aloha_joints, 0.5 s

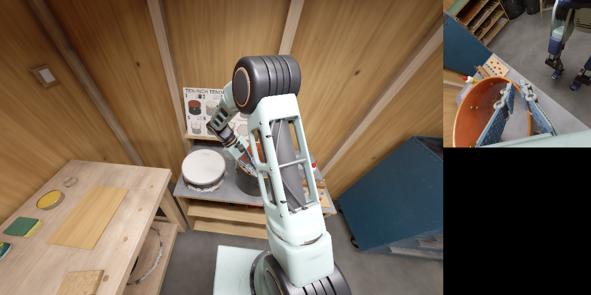R joints -22 40 4 102 -33 75 -5, 418 32 242, -23 -65 -72, -81 54 -23, 15. Torso joints 430. Base. Camera 1 144 808, 70 7 -71, 11 -99 0
[-0.385, 0.696, 0.077, 1.782, -0.575, 1.316, -0.093, 0.11, 0.430, 0.000, 0.000, 0.000]

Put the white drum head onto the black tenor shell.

[-1.073, 0.988, 0.012, 1.991, -1.150, 1.317, 0.664, 0.11, 0.430, 0.000, 0.000, 0.000]
